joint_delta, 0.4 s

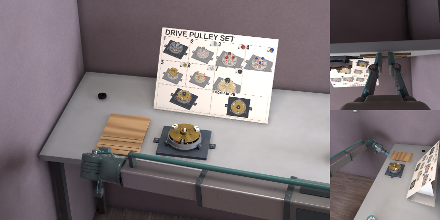R joints 9 84 206 201 -55 -78 -92, 907 -326 20, 2 -82 -57, 100 3 0, 13. Torso joints 525. Base. Camera 457 972 1185, 17 -80 -58, -98 -20 0

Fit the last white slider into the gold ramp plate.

R510525498498541495480487 B500500500
